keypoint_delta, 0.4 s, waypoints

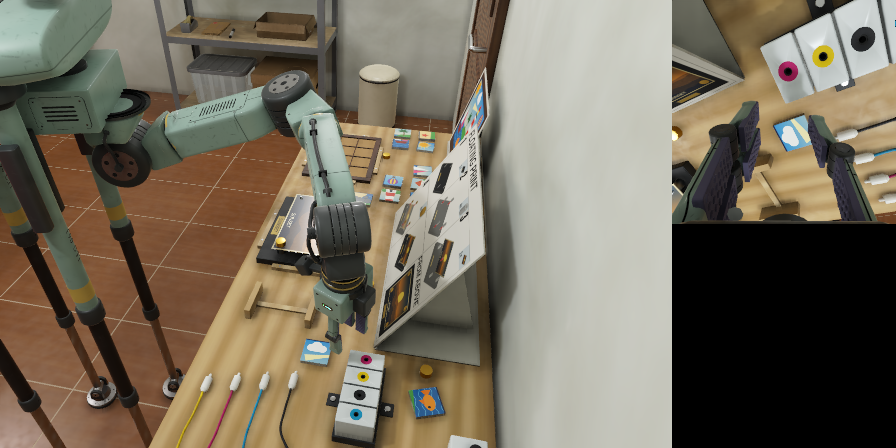R 22 658 542, 4 99 12, -58 12 -81, 44. Base. Camera 757, 1 62 78, 100 -1 0

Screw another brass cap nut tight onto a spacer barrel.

R572503466470498515538500492 B500500500
